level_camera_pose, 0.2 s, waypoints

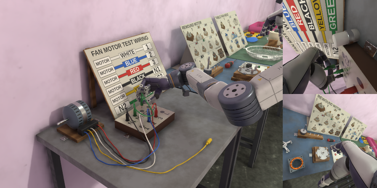R 596 253 1134, 0 100 0, -30 0 95, 96, tips 15 -12 123, 21 106 124, 4 106 125, -13 107 122, -28 104 102. L -6 449 857, -61 48 -63, 73 4 -68, 1, tips 18 -34 106, 19 -56 108, 7 -44 68, -10 -42 60, -21 -40 54. Camera 1326, 0 43 90, 100 0 0
R649563533500600500470500595096t500500500i500500500m500500500r500500500l500500500 L498612464439548437573504432001t500500500i500500500m500500500r500500500l500500500

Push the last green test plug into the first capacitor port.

L498614464439548437573504432000t501497498i501503499
